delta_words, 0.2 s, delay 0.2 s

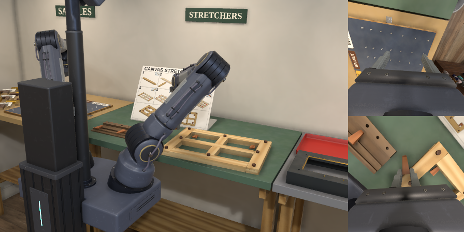R 14 498 1437, -11 97 23, 91 0 42, 21. L -554 410 1737, 0 100 0, -43 0 -90, 88. Base. Camera 560, 1 30 95, 100 -2 0

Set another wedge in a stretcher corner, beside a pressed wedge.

R right 94 down 4 away 7 ccw 31 close 2 L right 0 B500500500
